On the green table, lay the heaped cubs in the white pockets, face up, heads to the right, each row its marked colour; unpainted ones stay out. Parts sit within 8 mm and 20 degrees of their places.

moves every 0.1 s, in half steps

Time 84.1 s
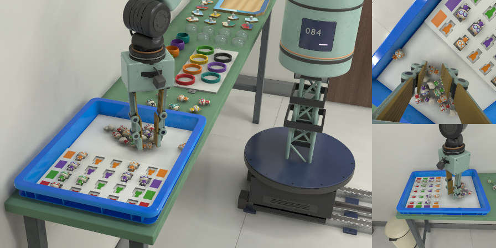C531 R480702566500600500405500470037e541554643

R500514502
R500514500
R500512500
hold
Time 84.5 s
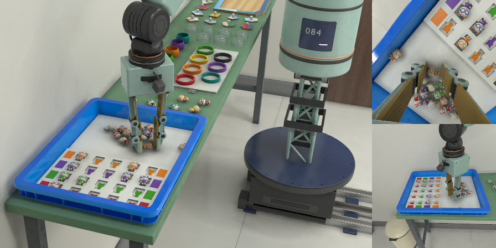C531 R480705566501600500405501470037e541556643

R500500500500498502492
hold
R500500500500500500500
hold
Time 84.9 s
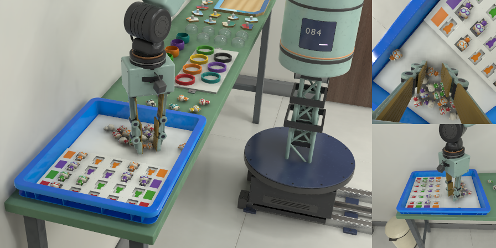C531 R480705566500600500405500469037e541555643

hold
hold
hold
hold
R500488500
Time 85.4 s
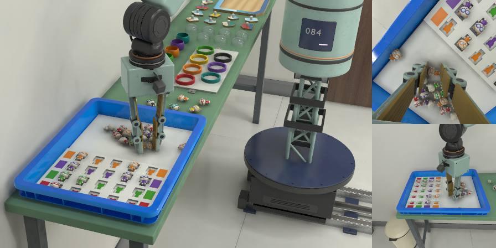C531 R480705566500600500405500469031e541556643

R500466500
R504448485500482500500
R509446461500450500500
R513462438500422500500
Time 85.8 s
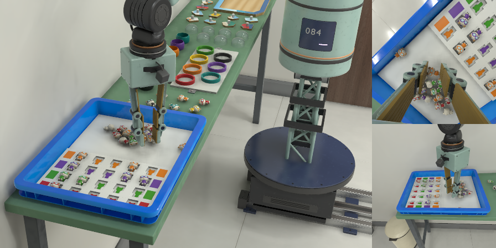C531 R480698564500600500408500461031e543552643

R512480430500410500500
R514498428500406500500
R516514428500408500500
R514524432498414500500
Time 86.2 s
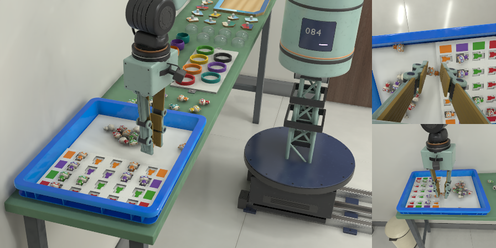C531 R483694550500600501449501414031e546563636

R510532445498432500500
R506532463498454500500
R504520481498476500500
R501508494
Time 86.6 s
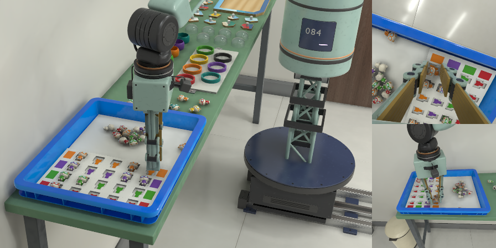C531 R485700540501600501490501401031e547577631

hold
hold
hold
R498512500498504502500
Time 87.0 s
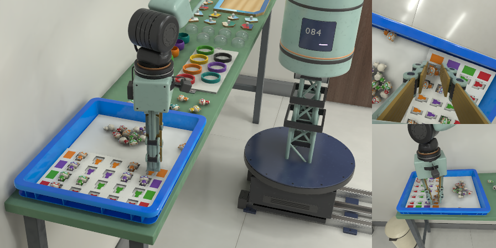C531 R485700540501600500491500400031e547576631

R498522502498506502500
R500526502
R500518500
R500510500
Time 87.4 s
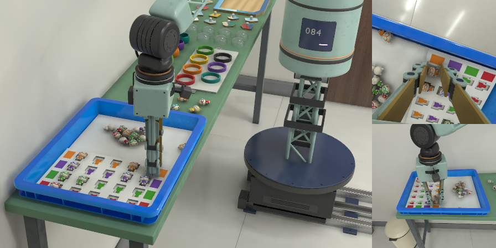C531 R485704540500600500488500401031e547577631

R500504500500500500507
hold
hold
hold
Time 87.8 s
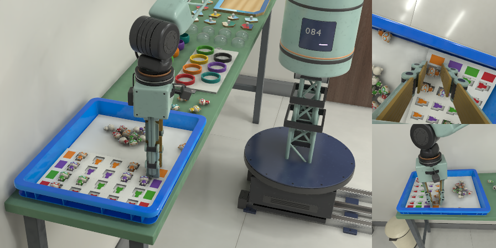C531 R485705540500600500488500401036e547577631

R500498500
R500484500
R498466504500500502500
R487454524503506512500
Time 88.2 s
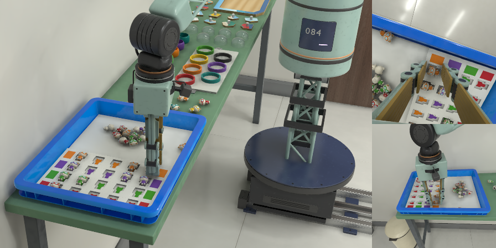C531 R485702540499600500488500401039e547574632

R473458547511514523488
R463470565514520533500
R458484573517522540500
R459496577518522546500
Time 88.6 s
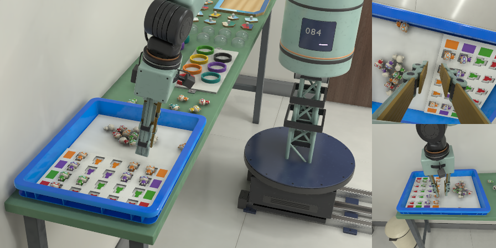C531 R478695552480598508476503403026e552559633

R460502575518522548500
R458508573516522547500
R460514569513520543500
R466518556510514533500
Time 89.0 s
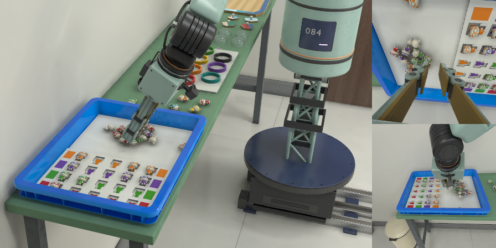C531 R469697567455587520461501408027e557554632

R477516541507508523500
R486512522506504513500
R495506509
hold
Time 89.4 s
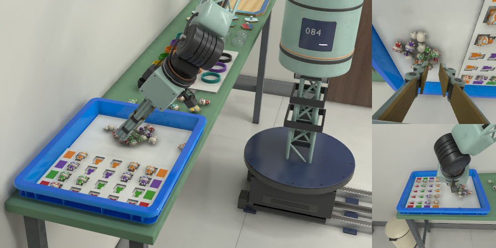C531 R466699573447581524458499409026e558556631

hold
hold
R500502500
hold
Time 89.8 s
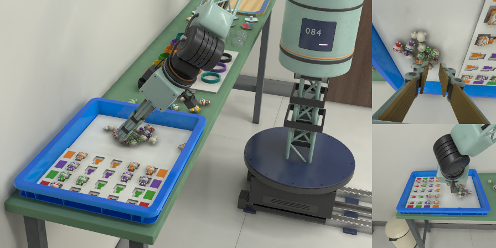C531 R466699573446581525457499410026e558556631

R498502500
hold
hold
hold
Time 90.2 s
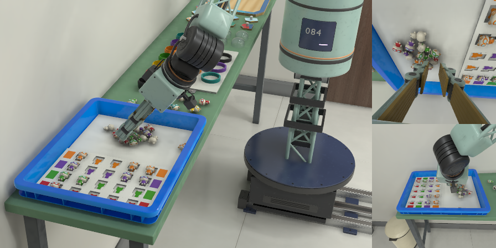C531 R466699573446581525457500410026e558556631

R495508505
R489516507500500498500
R487522508
R489516505
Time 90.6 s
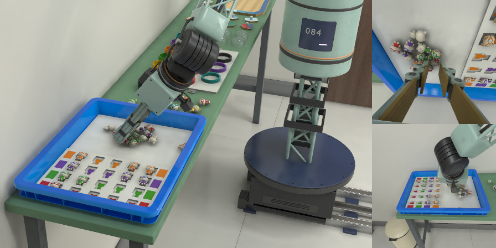C531 R464702574447581525457500410026e556558631

R492514503
R492514503
R494510503
R498504502500500500492
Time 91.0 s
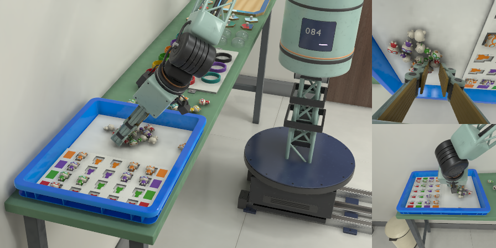C531 R462705575447581525457500410026e555560631

hold
hold
hold
R500496498
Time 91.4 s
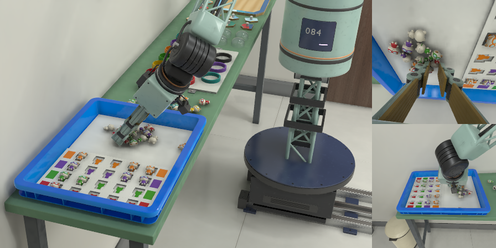C531 R462704575447581525457500410021e555560631

R500478498
R498460496500502500500
R490458485500514500500
R482470470500526500500
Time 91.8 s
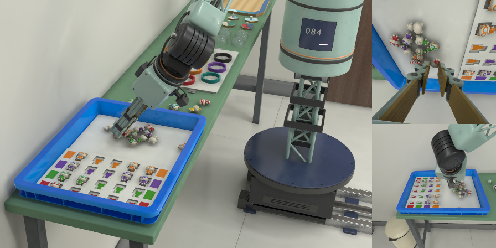C531 R461697573449581528452499412021e555558631

R479492462502532500500
R482504464502532502500
R487526475500522502500
R492544487500510504500
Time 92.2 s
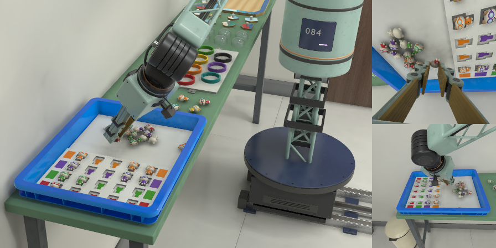C531 R458699567456582538436501423021e553581627

R496540496500504504500
R500530496
R500514500
R500504500498498502509
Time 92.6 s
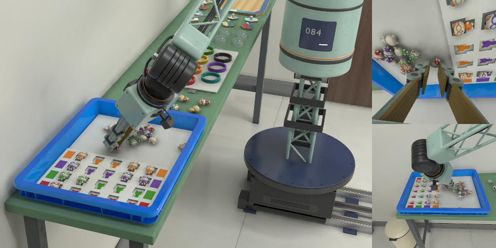C531 R458704566455581538435500424021e552589626

hold
hold
hold
R500496500
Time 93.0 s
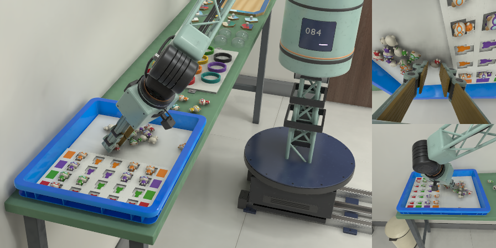C531 R458704566455581538436500423030e553587626

R500480500
R500462500498500498500
R498464504484506486500
R495482511466514472500
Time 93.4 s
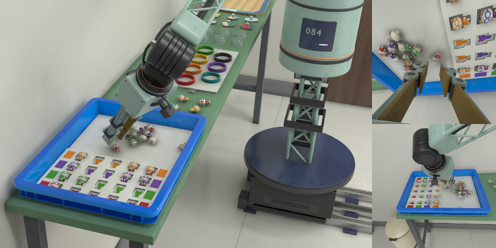C531 R458699566460585533434498425030e552580628

R489496513455518463500
R491500513451520457500
R491504511452520453500
R489504511454520453500
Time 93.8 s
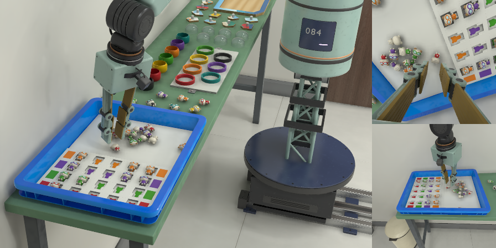C531 R456699569488599508423496436030e538566641

R489504507461518460500
R493504505470514469500
R496504502482508482500
R498504502491502491500
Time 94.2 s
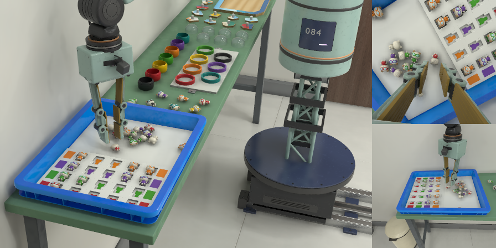C531 R455700570505600492418499443030e527565652

hold
hold
R500516498500506498500
R502528496502510498500
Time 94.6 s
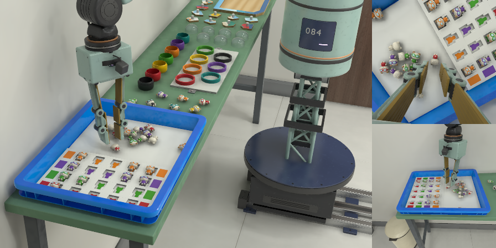C531 R455701570506599491417500445030e526565652

R503534494
R504526496
hold
R500506500498500500488
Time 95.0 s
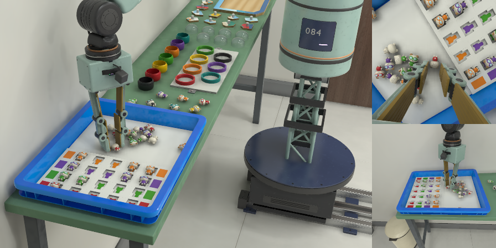C531 R456706569506599492416501446030e525570651

R500502500
hold
hold
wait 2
R500498500
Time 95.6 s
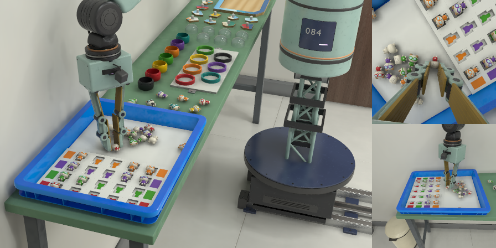C531 R455706569506599491416500446021e525570651

R500482500
R500460498500506500500
R494450485498532498500
R488454467496562496500
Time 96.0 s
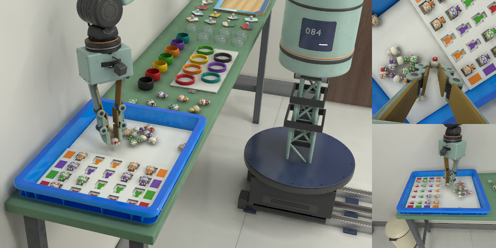C531 R455699568506599490411500454021e526565652

R485472457493580495500
R485482457493586493500
R485490459491586491500
R485494459489586491500
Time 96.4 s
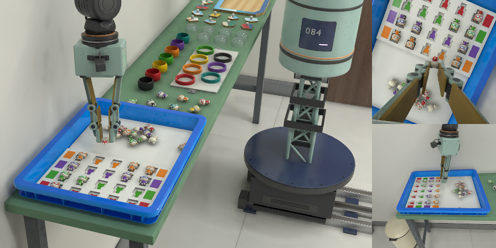C531 R452695559503599483401505512021e527566651

R485494461487584489500
R486492463486584487500
R486496465486586486500
R488496463486586484500
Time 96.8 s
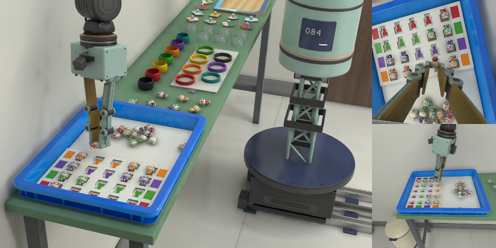C531 R449694552499597475427516566021e527567651

R488496463484586482500
R486496463482586480500
R486496467482586480500
R486496467481586476500
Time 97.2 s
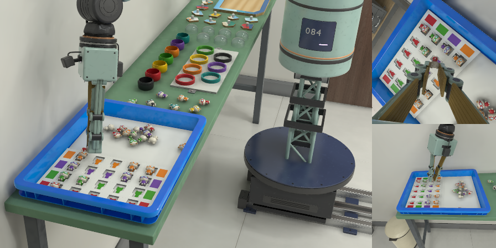C531 R446693545494594467481531593021e527567650

R488498465481586474500
R488498465479584472500
R488498463479584472500
R486498465478582470500
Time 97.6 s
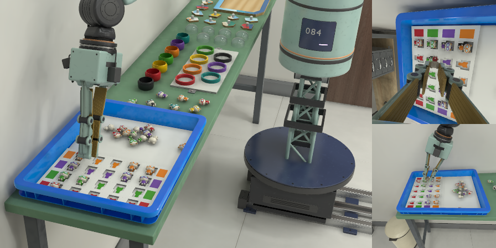C531 R444692537490591459544541580021e528568650

R486498463478582466500
R486500463476580467500
R485500459474580465500
R485500457474578465500
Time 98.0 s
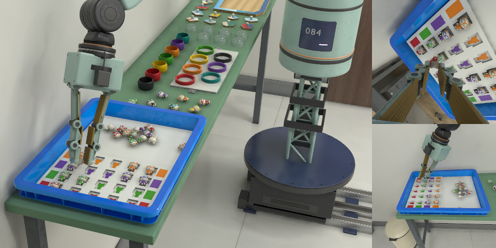C531 R441692530486587453588533535021e528572648

R483498456473576463500
R482498454473572461500
R483502458478562466500
R486502463481546474500
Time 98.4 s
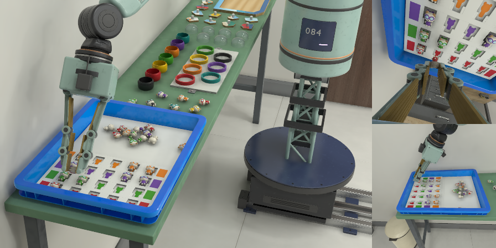C531 R438692521483583447598508482021e527580646

R493500475486528486500
hold
hold
hold
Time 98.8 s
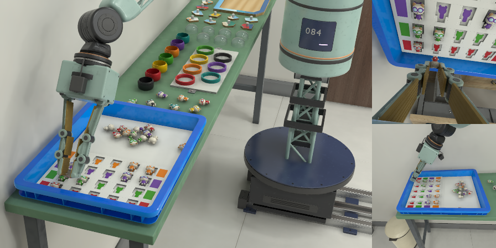C531 R437692518482581444595500469021e528583646

R500516500496498502500
R500534500494498503500
R500548502
R502548500496500500500
